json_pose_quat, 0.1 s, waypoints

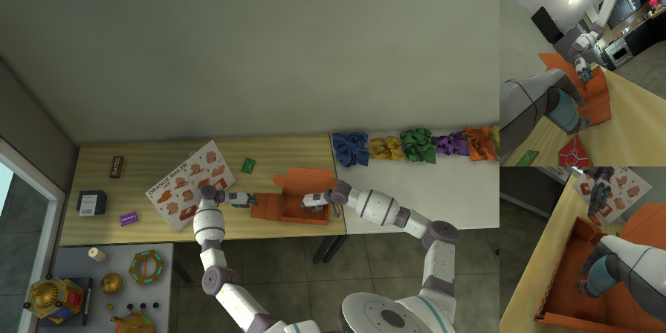R 700 -78 823, -2 1 -100, 45 90 0, 6, tips 22 39 153, 24 76 154, 9 54 93. L 778 216 853, -4 -54 -84, 12 83 -54, 15, tips 21 -33 153, 23 -83 155, 9 -54 93. Base. Camera 88 345 2578, 47 -9 -88, -20 -98 -1
{"right": {"position": [0.700, -0.078, 0.823], "rotation": [0.008, -0.229, -0.973, -0.002], "gripper": 0.006, "thumb": [0.022, 0.039, 0.153], "index": [0.024, 0.076, 0.154], "middle": [0.009, 0.054, 0.093]}, "left": {"position": [0.778, 0.216, 0.853], "rotation": [0.002, -0.063, -0.957, 0.282], "gripper": 0.015, "thumb": [0.021, -0.033, 0.153], "index": [0.023, -0.083, 0.155], "middle": [0.009, -0.054, 0.093]}, "base": [0.000, 0.000, 0.000]}

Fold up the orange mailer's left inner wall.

{"right": {"position": [0.699, -0.079, 0.810], "rotation": [0.009, -0.228, -0.974, -0.001], "gripper": 0.015, "thumb": [0.021, 0.034, 0.154], "index": [0.023, 0.085, 0.156]}, "left": {"position": [0.780, 0.216, 0.850], "rotation": [0.002, -0.062, -0.958, 0.280], "gripper": 0.016, "index": [0.022, -0.083, 0.155], "middle": [0.009, -0.054, 0.092]}, "base": [0.000, 0.000, -0.001]}
